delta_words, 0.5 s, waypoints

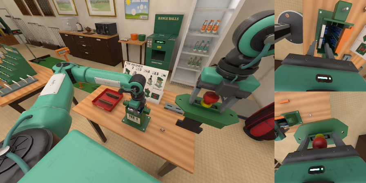R 238 245 206, 0 100 0, 90 0 -43, 80. L 0 466 338, 0 100 -1, 43 1 90, 34. Base. Head 26 42. Camera 639, 0 67 74, 100 0 0

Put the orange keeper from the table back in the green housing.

R up 2 tipaway 0 close 10 L right 20 up 40 away 70 tipaway 0 B500500500
